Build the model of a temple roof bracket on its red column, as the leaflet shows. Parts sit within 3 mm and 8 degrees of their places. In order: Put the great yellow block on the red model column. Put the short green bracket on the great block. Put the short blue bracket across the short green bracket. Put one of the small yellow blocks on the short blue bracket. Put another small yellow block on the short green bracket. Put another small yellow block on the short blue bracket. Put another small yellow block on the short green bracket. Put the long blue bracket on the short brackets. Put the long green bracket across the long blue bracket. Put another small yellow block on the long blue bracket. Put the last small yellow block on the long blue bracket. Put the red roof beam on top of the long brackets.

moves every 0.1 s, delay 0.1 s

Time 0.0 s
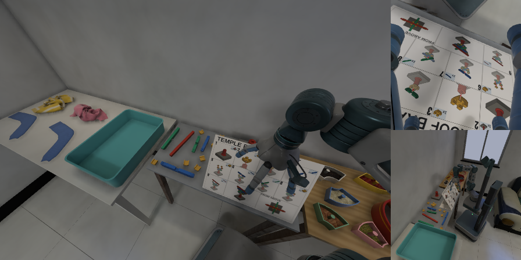C546 R559606305500600500427500569160t500407658i593500658m500593658r407500658e589549242 E544546

hold
R500498500
R500492500e500492500
R500484500e500483500
R500477500e500478500
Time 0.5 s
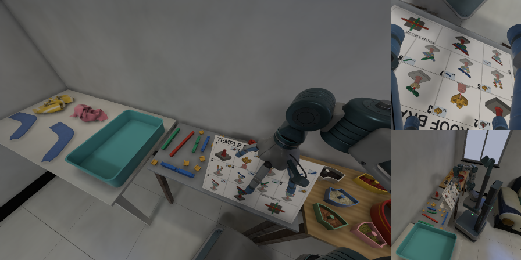C546 R559606305500600500427500569160t500407658i593500658m500593658r407500658e589550242 E544546

R500472500e500477499
R500471500e500477498
R500474500e500477499
R500476500e500478500
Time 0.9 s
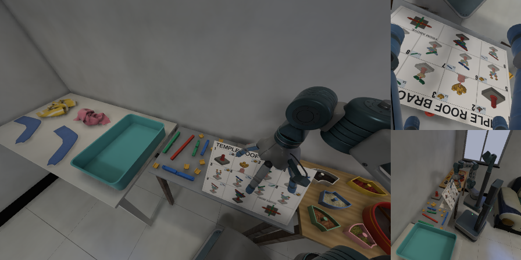C546 R559604305501600500427500569160t500407658i593500658m500593658r407500658e589551242 E544546

R500476500e500478501
R500476500e500478501
R500476500e500478501
R500480500e500478503
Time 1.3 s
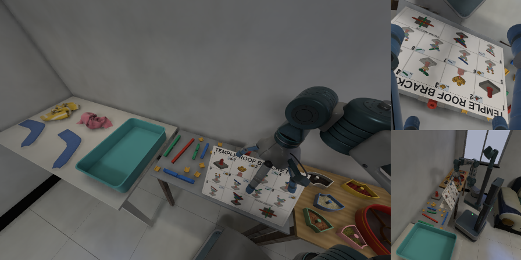C546 R559604305501600500427500569160t500407658i593500658m500593658r407500658e589551241 E544546

R500487499e500482503
hold
hold
hold
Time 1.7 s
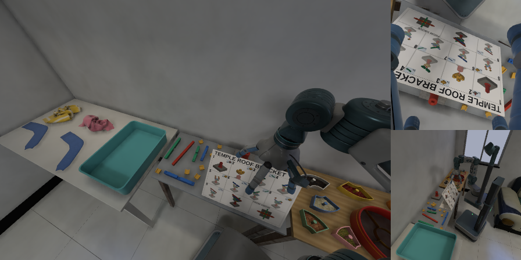C545 R559606305500600500427500569160t500407658i593500658m500593658r407500658e589549242 E544546

R500500500
hold
hold
B499500503
B495500512
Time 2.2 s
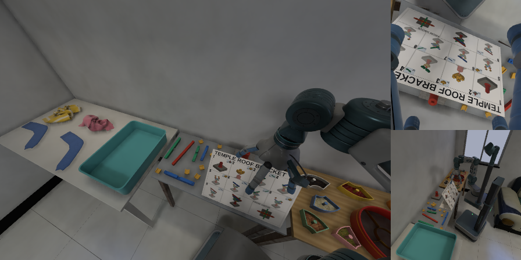C546 R559606305500600500427500569160t500407658i593500658m500593658r407500658e589549242 E544546

B491500525
B487500537
R499499500 B483499547
B479499555
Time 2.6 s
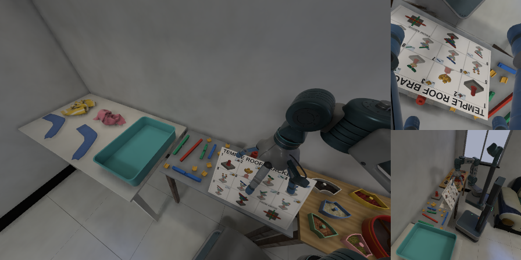C546 R559606305500600500427500569160t500407658i593500658m500593658r407500658e591549242 E544546

B476499562
R499500500 B473498568
B472498573
B472498574
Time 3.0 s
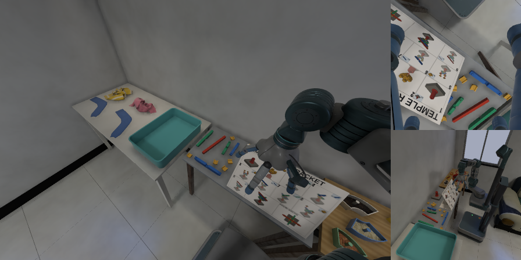C546 R559606305500600500427500569160t500407658i593500658m500593658r407500658e591549242 E544546

B471498574
B471498573
B473498570
B475498565
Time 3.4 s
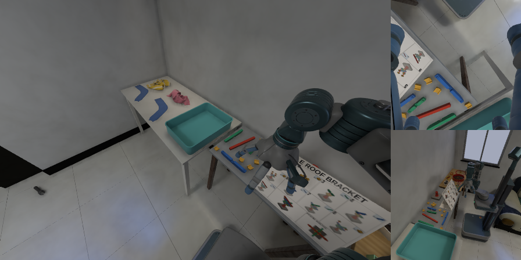C546 R559606305500600500427500569160t500407658i593500658m500593658r407500658e592549242 E544546

B478499557
B481499547
B485499539
R501500500 B489499529
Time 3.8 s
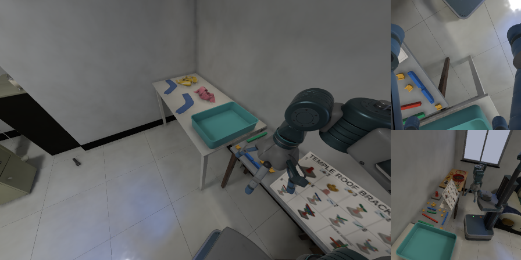C546 R559606305500600500427500569160t500407658i593500658m500593658r407500658e590549242 E544546

B493499517
R502500500 B498500507
B508500503
B521500504
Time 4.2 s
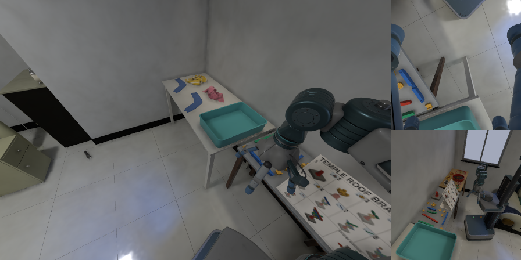C545 R559605305500600500427500569160t500407658i593500658m500593658r407500658e589549242 E544546

B533500508
B544500513
B552501515
B558501516
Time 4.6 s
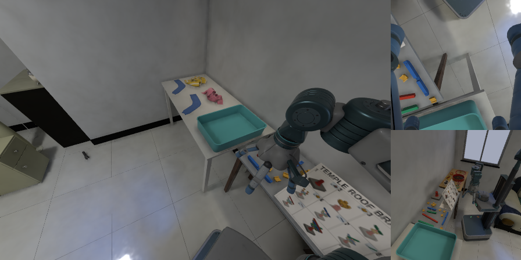C545 R559605305500600500427500569160t500407658i593500658m500593658r407500658e588549240 E544546

B560501515
B558501513
B554501513
B547500511
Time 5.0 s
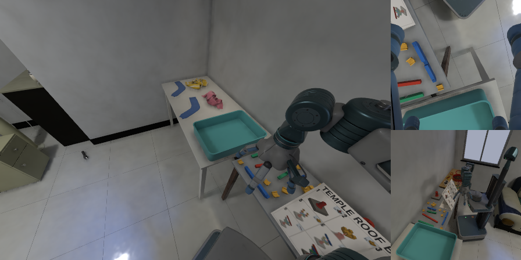C546 R559606305500600500427500569160t500407658i593500658m500593658r407500658e587549240 E544546

B536500508
B524500506
B511500503
hold
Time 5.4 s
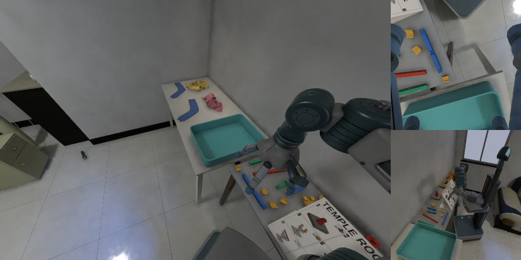C546 R559606305500600500427500569160t500407658i593500658m500593658r407500658e589549241 E544546

hold
hold
hold
hold
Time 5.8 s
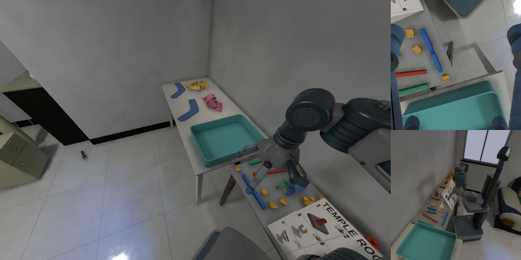C546 R559606305500600500427500569160t500407658i593500658m500593658r407500658e589549242 E544546

hold
hold
hold
E488500
E462502
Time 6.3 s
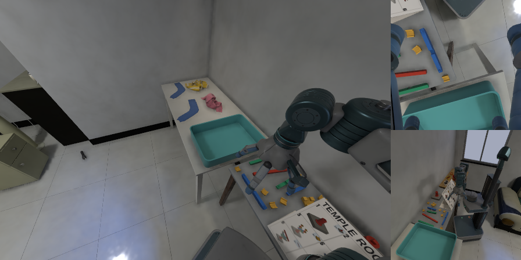C546 R559606305500600500427500569160t500407658i593500658m500593658r407500658e589549242 E544546

E429503
E398504
E375505
E364505
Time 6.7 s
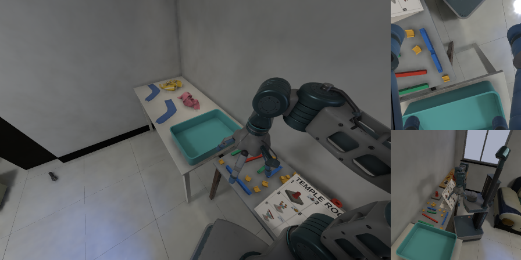C546 R538605317500600500412500548160t500407658i593500658m500593658r407500658e583549264 E530546

E366505
E381505
E409504
E444502
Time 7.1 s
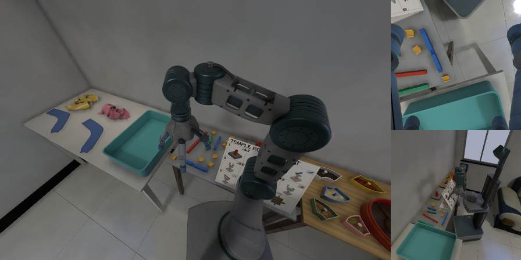C547 R484605323500600500400500492160t500407658i593500658m500593658r407500658e551549304 E496548

hold
hold
hold
hold
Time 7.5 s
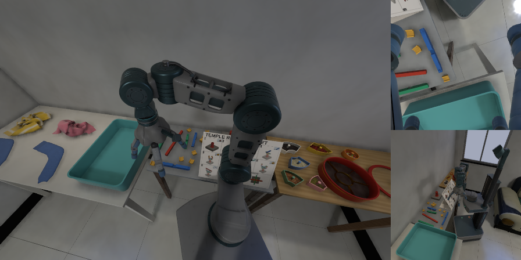C548 R466605318500600500404500473160t500407658i593500658m500593658r407500658e536549312 E485548

hold
hold
R500502505500501500500t500504500i496500500m500496500r504500500e506500499
R502505509t500512500i488500500m500488500r512500500e509501496
R506506511500502500500e507501495
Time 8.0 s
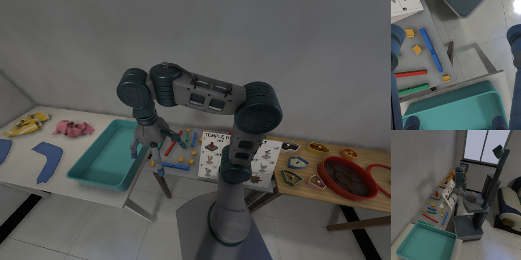C548 R466606319500600500404500473160t500409658i591500658m500591658r409500658e536548312 E485548

R508510520500504500500t500511500i489500500m500489500r511500500e506501496
R510518532500505500500t500511499i490500499m500490499r510500499e505502498
R513523540500507500500t500511500i489500500m500489500r511500500
R514525542501508501500t500511500i489500500m500489500r511500500
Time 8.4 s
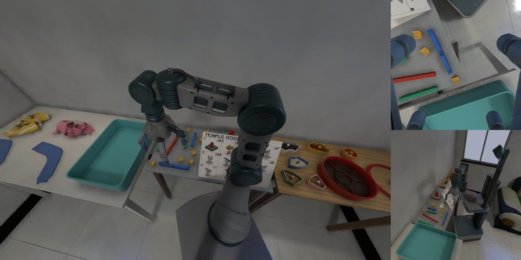C548 R469612330501600499402501479133t500425658i577500658m500577658r423500658e538549311 E485548

R513526543501509501500t500512500i489500500m500489500r511500500
R513525543501510500500t500512500i489500500m500489500r511500500
R513525543500510500500t500511500i489500500m500489500r511500500
R513525543500510500500t500512500i489500500m500489500r511500500
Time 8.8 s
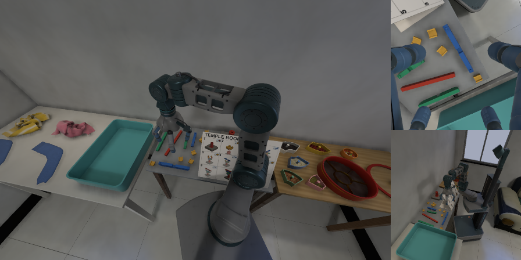C548 R475623348500600499400500492106t500439658i564500658m500564658r436500658e538550314 E485548

R513525543501510500500t500512500i488500500m500489500r511500500
R514525543501510500500t500512500i488500500m500488500r512500500
R513525543501510500500t500505500i488500500m500488500r512500500
R513525543501511501500t500505500i495500500m500495500r505500500
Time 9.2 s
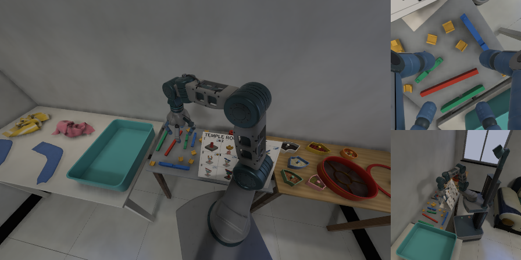C548 R480634366501600499400501507079t500453658i551500658m500552658r448500658e535553321 E485548

R513525542501511501500i494500500m500494500r506500500
R514525542501510500500t500506499i492500498m500492498r508500498
R514526542501510500500t500501500i497500500m500496500r504500500
R515527541501510500500i499500500
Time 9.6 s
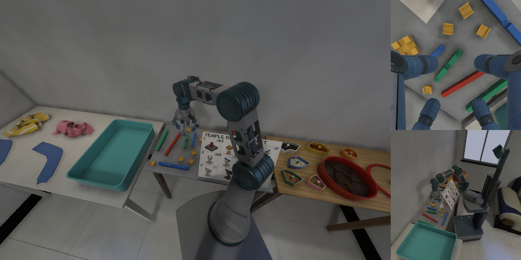C548 R486644384500600499402500522066t500458657i543500657m500543657r457500657e532558331 E485548

R518528539501510500500
R520529537501510500500m500501500r499500500
R524530532501510500500
R527531526501509500500
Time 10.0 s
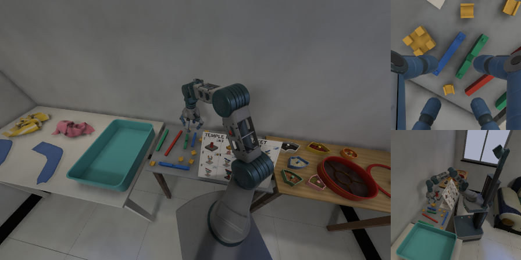C548 R494657401500600499407500536068t500457658i543500658m500543658r457500658e530565343 E485548

R533532515501509500500
R536533505501508500500
R536534496501507500500e519509501
R531535492501506500500
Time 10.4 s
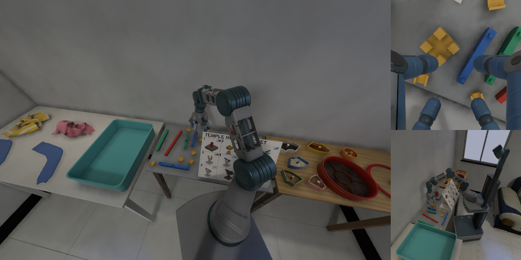C548 R508671406500600499412500547068t500457658i543500658m500544657r456500657e534570349 E485548

R520531490
R510525491
R503515494
R501506497500501500500
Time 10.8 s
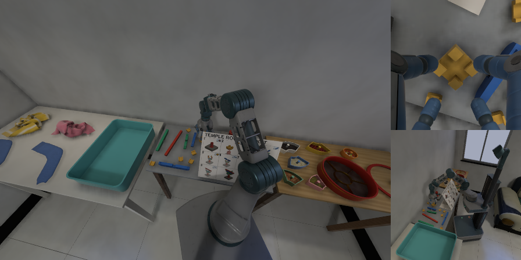C548 R516683403500600500414500551068t500457658i543500658m500544657r456500657e538574350 E485548

hold
hold
hold
R500505500
R500512501
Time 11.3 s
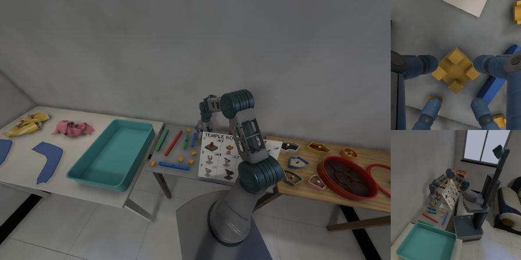C548 R516684402500600500414500552068t500457658i543500658m500544657r456500657e538574350 E485548

R500520501
R500525501
R500523500
R500518500
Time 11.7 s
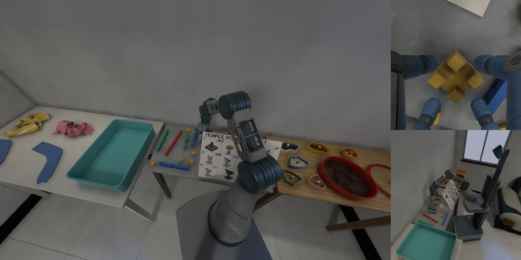C548 R516691403500600500414500552068t500457658i543500658m500544657r456500657e537578353 E485548

R500511500
R500505500500499500500
hold
hold
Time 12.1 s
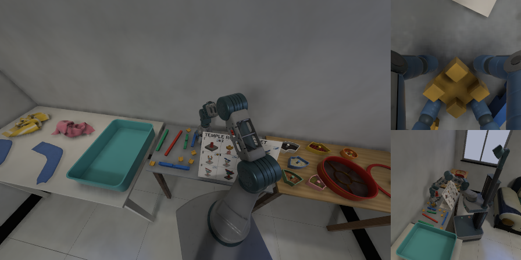C548 R516697403500600500414500551068t500457658i543500658m500544657r456500657e536581355 E485548

Rt500506500i494500500m500494500r506500500
Rt500502500i498500500m500498500r502500500
Rt500506498i491500498m500492498r508500498
Rt500506500i495500500m500495500r505500500
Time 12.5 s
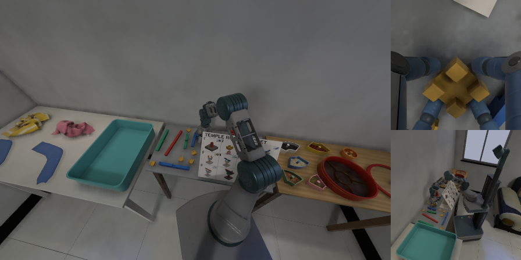C548 R516697403500600500414500551062t500460658i540500658m500540657r460500657e536581355 E485548

Rt500505500i495500500
Rt500503501i497500501m500497501r503500501
Rt500501499i497500499m500498499r502500499
Rt500506498i490500497m500490497r510500497
Rt500511496i483500494m500484494r516500494
Rt500512496i482500493m500482494r518500494
Rm500483494
Rr517500494
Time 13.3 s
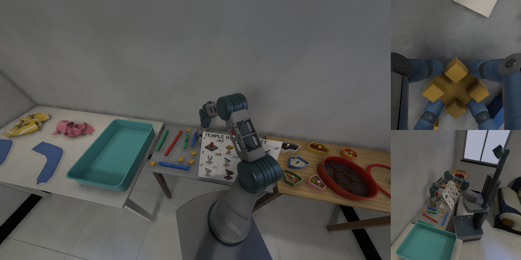C548 R516697403500600500414500551051t500465657i534500657m500535657r465500657e536581355 E485548

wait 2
R500499500
R500494500
R500487500
R504476500500499500500
R511468500500498500500
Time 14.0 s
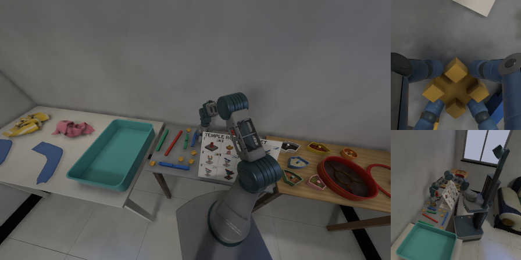C548 R516694403500600500414500551051t500465657i534500657m500535657r465500657e536580354 E485548

R523465500500495500500
R534466500500492500500
R542469501500491500500
R545472501499490500500e529489485
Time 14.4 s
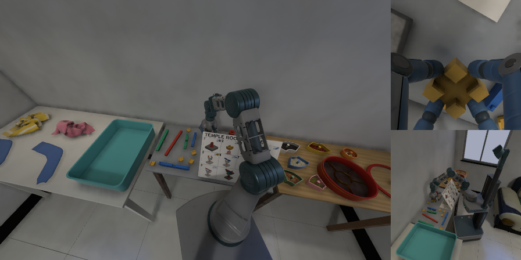C548 R525680403500600500410500545051t500465657i534500657m500535657r465500657e544571348 E485548

R546475501499489500500e528492487
R547475501500489500500e527493487
R547475501500490499500
R546476500500491499500
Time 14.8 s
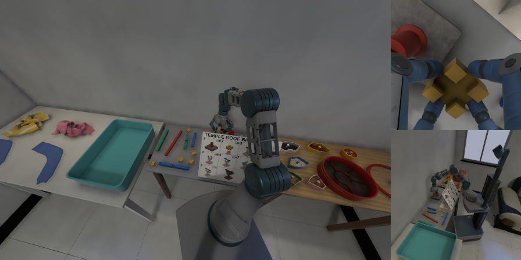C548 R544669404499600500405499530051t500465657i534500657m500535657r465500657e556567342 E485548

R541481500500492500500
R536488500500494500500
R524499501500496500500
R512507501
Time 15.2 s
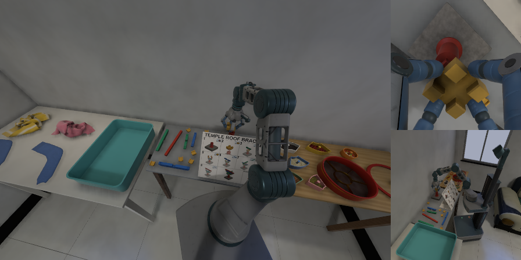C548 R562661404499600500402499518051t500465657i534500657m500535657r465500657e564565338 E485548

R504508501
R501504500
R500501499500500499500
hold
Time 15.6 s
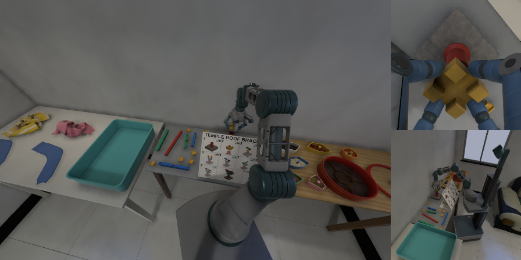C548 R565663404499600500401499517051t500465657i534500657m500535657r465500657e566566339 E485548

hold
hold
R499504499
R498509499500500501500
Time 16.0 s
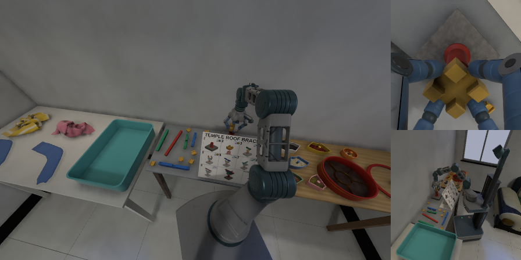C548 R565663404500600500401500517051t500465657i534500657m500535657r465500657e566566339 E485548

R499510499
R500508499
R500506500
R500505500
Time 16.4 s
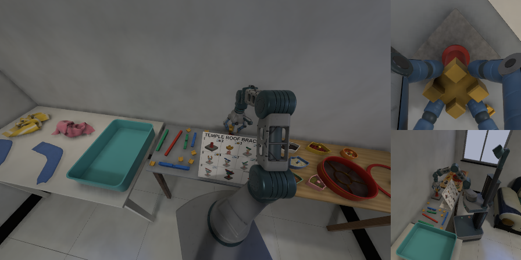C548 R565667404499600500401499517051t500465657i534500657m500535657r465500657e566567340 E485548

R500505500
R500504500
R500503500
hold
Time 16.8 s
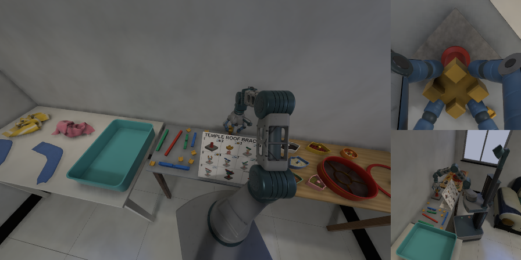C548 R565669404499600500401499517051t500465657i534500657m500535657r465500657e566568341 E485548

hold
Rt500507498i487500496m500487496r513500496
Rt500503500i496500499m500496499r504500499
Rt500499500i501500500m500501500r499500500
Rt500497500i503500500m500503500r497500500
Rt500495500i505500500m500505500r495500500
Rt500493500i508500500m500507500r493500500
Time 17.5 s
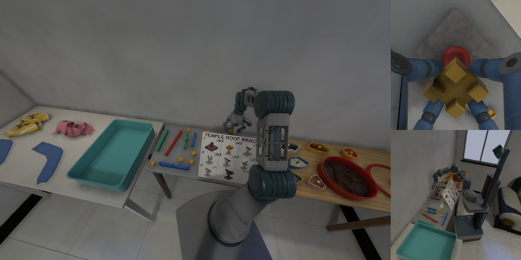C548 R565669404499600500401499517055t500463657i537500657m500537657r462500657e566568341 E485548

hold
Ri504500500r497500500
Rm500501500
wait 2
R499494500
